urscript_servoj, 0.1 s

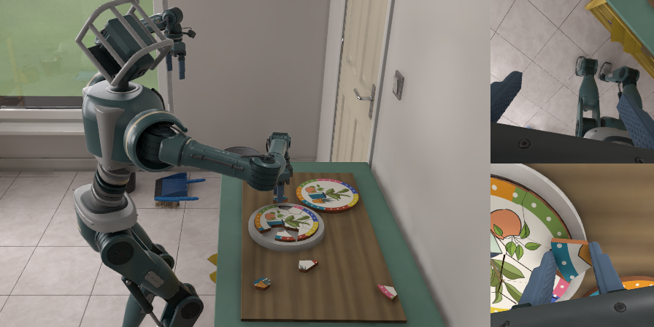R joints 77 47 -89 98 -101 83 -110, 475 -221 79, 1 0 -100, 31 95 0, 38. L joints 143 66 -106 114 -57 110 -129, 329 301 399, 0 -1 -100, 0 -100 1, 110. Torso joints 385. Base. Camera -418 -1526 1033, 45 77 -47, 87 -50 1
servoj([1.3366, 0.8132, -1.5463, 1.7019, -1.7620, 1.4412, -1.9235]) # right
rq_move(167) # right
servoj([2.4929, 1.1585, -1.8557, 1.9854, -0.9930, 1.9283, -2.2589]) # left
rq_move(0) # left
set_torso([0.385])
set_base([0.000, 0.000, 0.0000])

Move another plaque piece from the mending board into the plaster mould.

servoj([1.3006, 1.0045, -1.5300, 1.8653, -1.7739, 1.4394, -1.5926]) # right
rq_move(185) # right
